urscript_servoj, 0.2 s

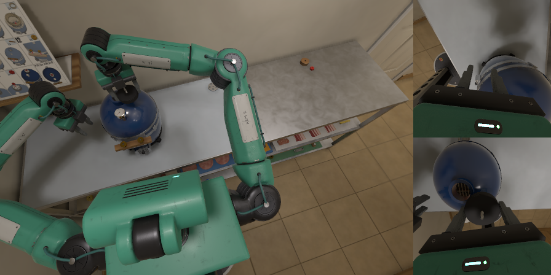R joints 113 6 -85 77 -69 102 -115, 557 75 358, 0 -1 -100, 16 -99 1, 73. L joints 101 56 -84 110 -79 103 -62, 528 285 251, -1 1 -100, 88 -47 -1, 40. Torso joints 580. Base. Camera 44 -85 940, 40 -11 -91, -28 -96 -1
servoj([1.9716, 0.0969, -1.4872, 1.3452, -1.2080, 1.7743, -1.9987]) # right
rq_move(86) # right
servoj([1.7636, 0.9739, -1.4583, 1.9259, -1.3761, 1.7953, -1.0870]) # left
rq_move(162) # left
set_torso([0.580])
set_base([0.000, 0.000, 0.0000])

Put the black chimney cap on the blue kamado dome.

servoj([1.9597, 0.0080, -1.4912, 1.2153, -1.2331, 1.7719, -2.0688]) # right
rq_move(108) # right
servoj([1.7638, 0.9729, -1.4582, 1.9263, -1.3755, 1.7952, -1.0856]) # left
set_base([0.000, 0.000, -0.0002])
